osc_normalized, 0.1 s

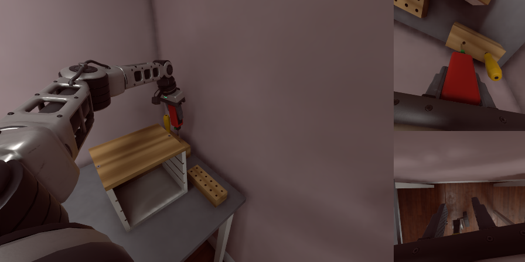R 367 -241 1089, 30 0 -95, 0 -100 0, 45. L 554 530 993, 22 -3 -98, -1 100 -3, 42. Base. Head 39 35. Camera 109 55 1360, 64 51 -58, 63 -78 0

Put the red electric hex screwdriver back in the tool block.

[0.000, 0.000, 0.000, 0.000, 0.000, 0.000, 0.19, -0.002, -0.006, 0.000, 0.000, 0.000, 0.000, 0.42, 0.000, 0.000, 0.000, 0.000, 0.000]
